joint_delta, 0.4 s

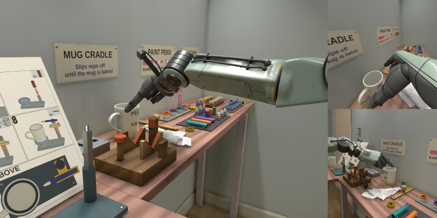R joints 49 14 78 -42 -39 101, 488 -575 138, 59 -44 -67, -45 -88 18, 81, tips 19 -12 148, 19 124 149, 8 52 89, -14 48 79. Torso joints 749. Base. Camera 513 215 299, -13 -96 -23, -99 13 3

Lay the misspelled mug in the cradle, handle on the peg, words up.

R503514465456518569499i500500500m500500500r500500500 B500500500
